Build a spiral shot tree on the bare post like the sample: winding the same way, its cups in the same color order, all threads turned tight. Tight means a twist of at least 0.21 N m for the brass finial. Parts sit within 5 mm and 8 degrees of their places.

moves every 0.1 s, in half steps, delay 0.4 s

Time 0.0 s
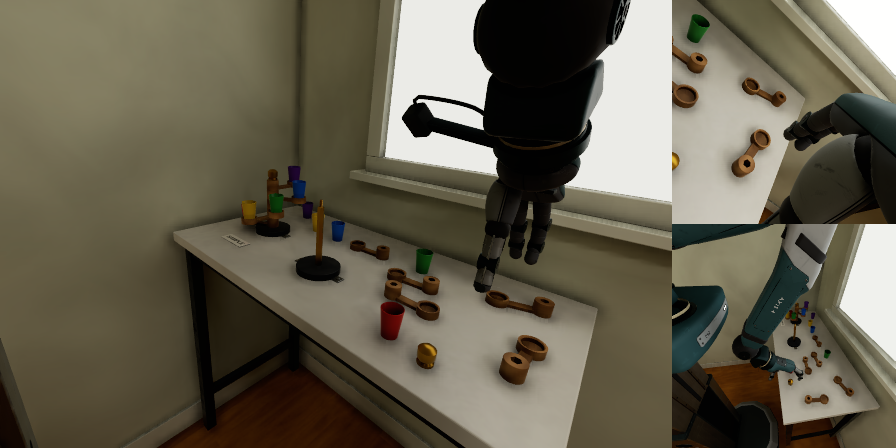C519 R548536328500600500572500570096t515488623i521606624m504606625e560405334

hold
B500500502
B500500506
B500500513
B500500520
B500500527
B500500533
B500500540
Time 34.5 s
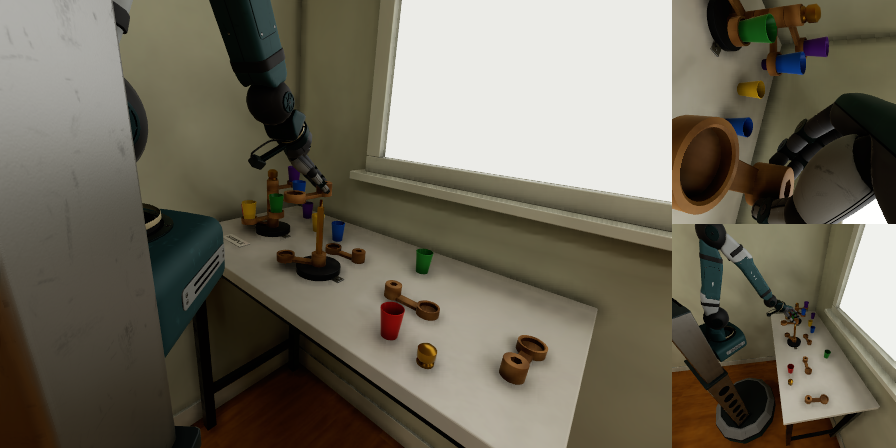C519 R493538425562576518472501596028t515524624i520566625m504566625e451422344

R500504500
R499508498
R499516498
R499520498
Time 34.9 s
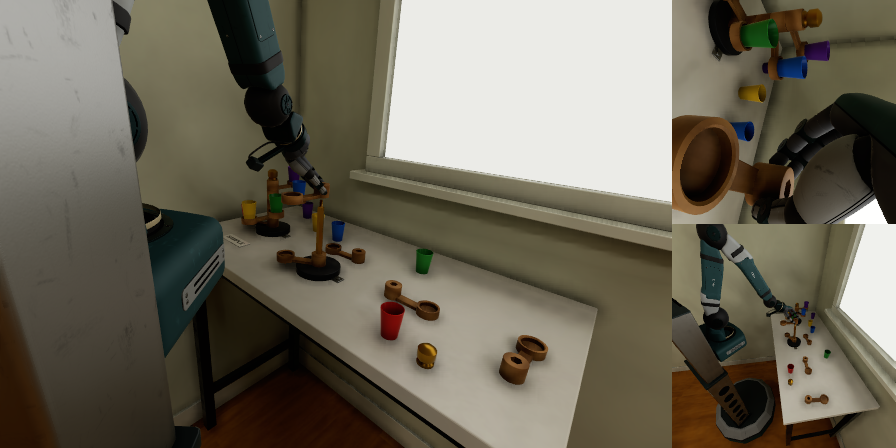C519 R492539425562577518472500596028t515524624i520566625m504566625e451422345

R500524500
R500528500m501492497
R500530500
R500534500
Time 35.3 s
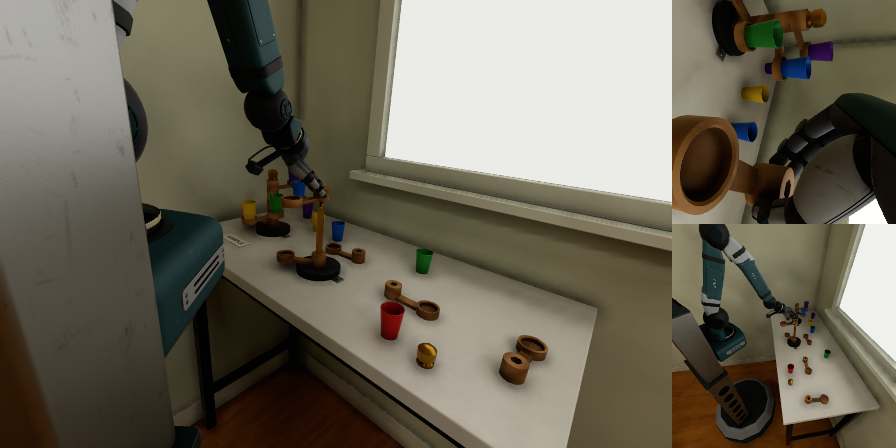C519 R492541425562577518472500596028t515524624i520566625m504566625e452423347

R500550500499498498500
R500566500
R498576501499498498500
R498576501500498497500
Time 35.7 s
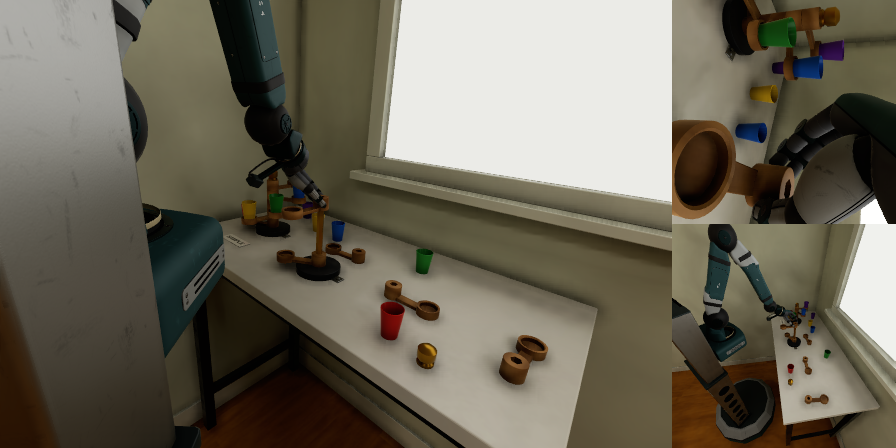C519 R492547425562577518472500596028t514523624i520566625m504566625e454425352

R498574501
R498570501t502520495i500489497m500493497
R497550500
R499528498
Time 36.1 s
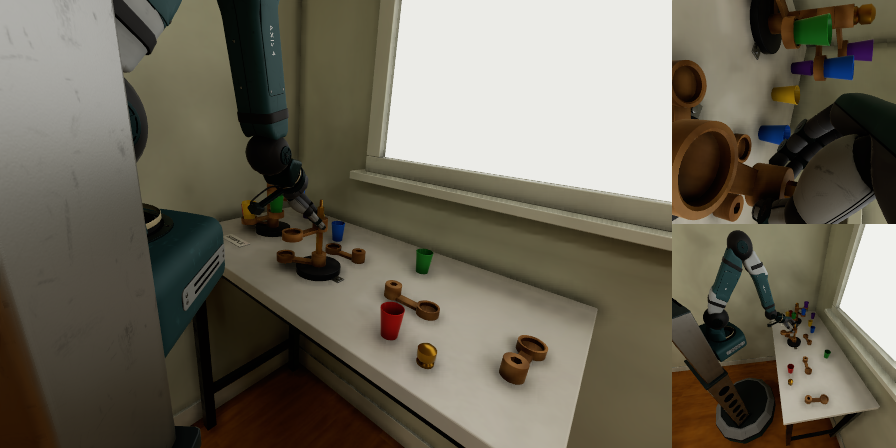C519 R492561425562576518471501596028t514523624i520565625m504566625e460432365

R499510498
hold
hold
Rt502516497i500492498m500495499
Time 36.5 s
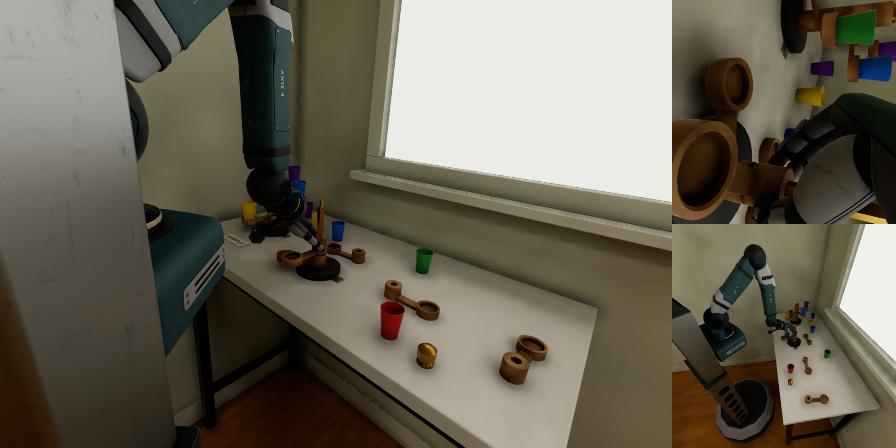C519 R492574425563576519470501596028t514523624i521565625m504566625e465443377

R498500501t501505499i500497499m500498499
Rt500499500i500501500m500501500
R500494500t500497500i500503500m500503500
R500476500t500496500i500505500m500505500
R500456500t501485500i500519500m500517500
R500444500m500516500
R502442499498502501500t501491500
